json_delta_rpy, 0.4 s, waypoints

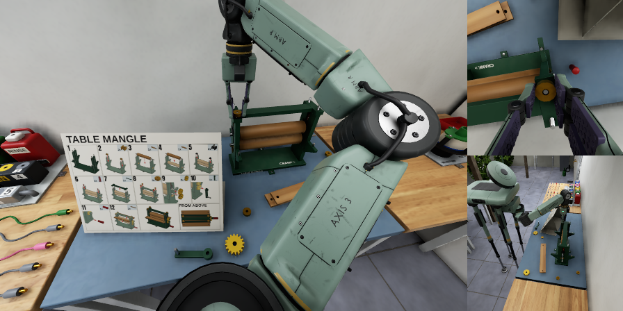R 691 -111 274, 0 1 -100, 18 98 1, 25. Base. Camera 237 -15 514, 72 -13 -68, -18 -98 0

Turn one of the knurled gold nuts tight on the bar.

{"arm": {"position": {"x": -0.3, "y": -0.2, "z": 0.9}, "rotation": {"roll": -0.1, "pitch": 0.4, "yaw": -50.2}, "grip": 0.13}}
